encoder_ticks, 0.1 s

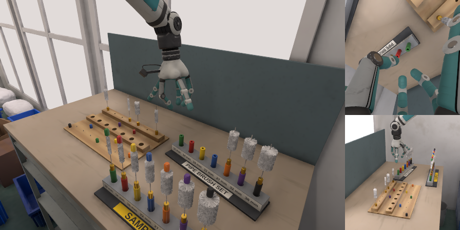R joints -10 45 82 -14 55 15, 681 63 215, 2 -20 -98, 100 6 1, 33, tips 0 -25 147, 111 -36 131, 15 20 147, -14 19 147, -112 -37 129. Torso joints 841. Base. Camera 288 -454 517, 52 71 -47, 81 -58 2
1930,2555,2979,1885,2679,2222,33,0,-25,147,111,-36,131,15,20,147,-14,19,147,-112,-37,129,841,0,0,2048

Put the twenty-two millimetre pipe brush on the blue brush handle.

1877,2561,2976,1892,2687,2270,33,0,-25,146,113,-37,129,15,20,146,-14,20,147,-112,-37,129,841,0,0,2048
